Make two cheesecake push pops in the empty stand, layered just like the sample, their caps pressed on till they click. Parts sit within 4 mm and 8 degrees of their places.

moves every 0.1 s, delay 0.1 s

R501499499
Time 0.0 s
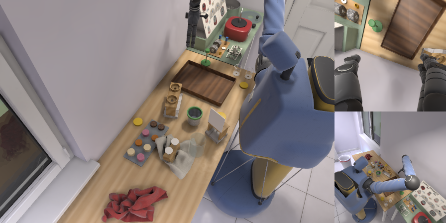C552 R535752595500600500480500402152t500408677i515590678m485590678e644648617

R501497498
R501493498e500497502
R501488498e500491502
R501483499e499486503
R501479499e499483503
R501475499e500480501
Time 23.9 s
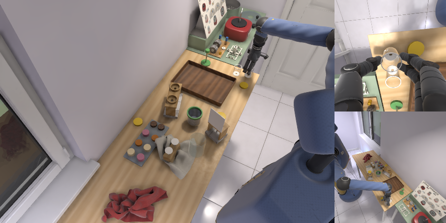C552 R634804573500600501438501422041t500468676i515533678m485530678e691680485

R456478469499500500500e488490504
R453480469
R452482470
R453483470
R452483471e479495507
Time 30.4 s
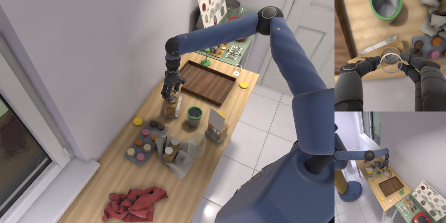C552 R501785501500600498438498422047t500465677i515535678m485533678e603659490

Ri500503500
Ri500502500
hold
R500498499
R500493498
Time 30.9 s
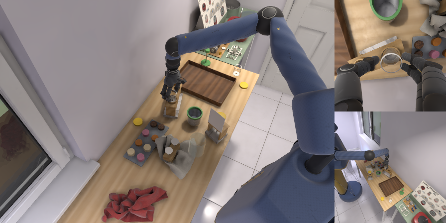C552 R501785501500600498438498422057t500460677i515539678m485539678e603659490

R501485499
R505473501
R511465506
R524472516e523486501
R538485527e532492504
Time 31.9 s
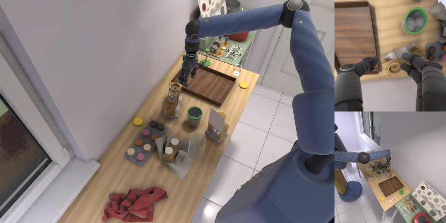C552 R531773522499600498438498422057t500460677i515539678m485539678e631652491

R545505533e530505502
R546506533501500499500
R545505532
R545506532
R545507533501500500500e524507500
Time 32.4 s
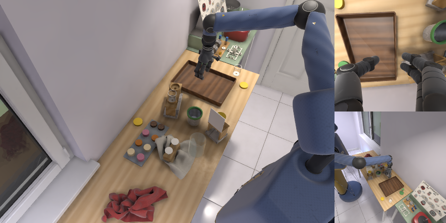C552 R556777539500600498438498422057t500460677i515539678m485539678e648655492

R545508533
R544507532
R545509532
R544509532
R545510532e518521502
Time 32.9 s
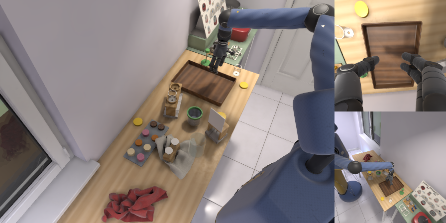C552 R580782557499600498438498422057t500460677i515539678m485539678e660659491

R545510532502500499500
R546512532
R543511532
R543514531
R542515530e504523503
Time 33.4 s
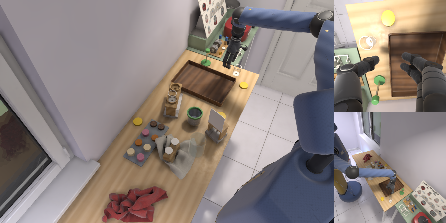C552 R604789574500600498438499421057t500460677i515539678m485539678e667667491

R539516527e501525504
R533517522e496521504
R521515515
R511511508
R504508502
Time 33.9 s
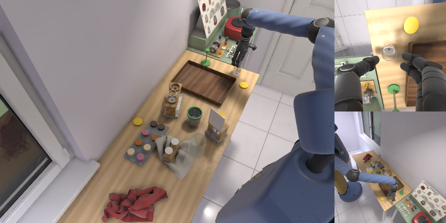C552 R619798585500600499438499422057t500460677i515539678m485539678e668675492

R501506499
R499503498
R499501498e496511502
hold
hold
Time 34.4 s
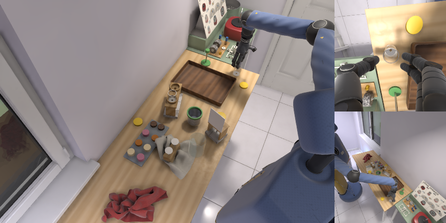C552 R620801585500600499438500422057t500460677i515539678m485539678e668678492

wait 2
R500498498
R501501497
R502506497501500500500
R501512497
R500516497501500501500
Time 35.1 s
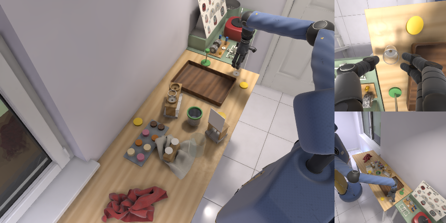C552 R620803584501600500438500422057t500460677i515539678m485539678e669679492

R500516498
R501513498
R500507499e495514502
R500502498e497515502
R500500498
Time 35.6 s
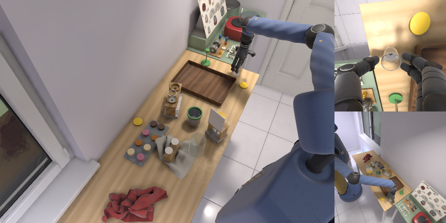C552 R620810584500600500438500421057t500460677i515539678m485539678e670685493

hold
hold
hold
hold
hold
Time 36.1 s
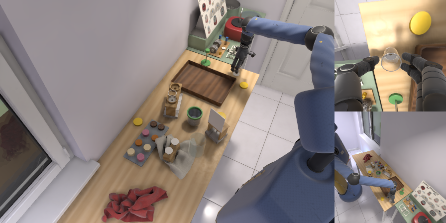C552 R620811584500600500438500422057t500460677i515539678m485539678e670685493

R500498498t500504500i500496500m500496500
Rt500511500i500489500m500489500
Rt500507500i500493500m500493500
Rt500504499i500498500m500498500
Rt500507498i500495499m500496499
Rt500512496i500491498m500492498
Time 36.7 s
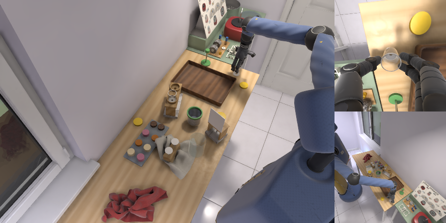C552 R620811584500600500438500422044t500467676i515533678m485533678e670685493

Rt500512497m500491498
Rt500512497i500489498m500490498
R500496498
R499490498
R497483497
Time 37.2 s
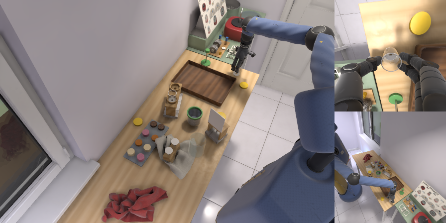C552 R620809584500600500438500422041t500468676i515532678m485531678e670685493

R489475492500498500500
R478471486500496500500
R466470481500494500500
R458473477500493499500
R453476475499493499500e477489504
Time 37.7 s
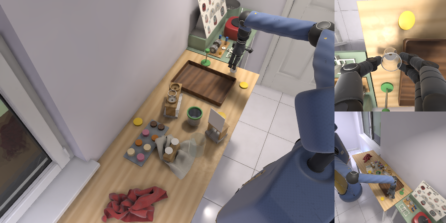C552 R607796578500600501444501417041t500468676i515532678m485531678e670678492

R452479474499493500500e476489504
R452480473499493500500e477489503
R452482473499493500500
R451483473499493500500
R451484473500493500500
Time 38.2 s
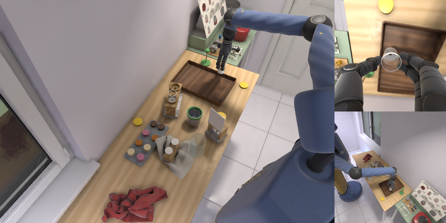C552 R581787565500600500455500411041t500468676i515532678m485531678e659671494

R451484472500492500500
R451485473500492500500e469492502
R451486473499493500500e466490501
R451486473499493500500e461483499
R450487472499493500500e460484498
